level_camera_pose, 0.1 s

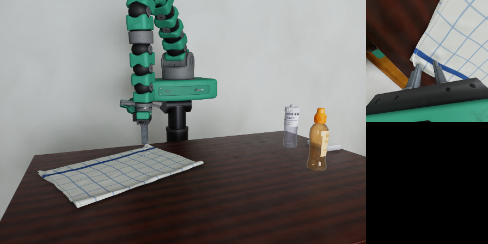R -158 301 1151, -1 100 -1, 0 -1 -100, 30. Camera 347, 0 20 98, 100 1 0
R460575538499600499500499400030

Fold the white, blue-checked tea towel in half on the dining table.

R462578539500600500495500400030
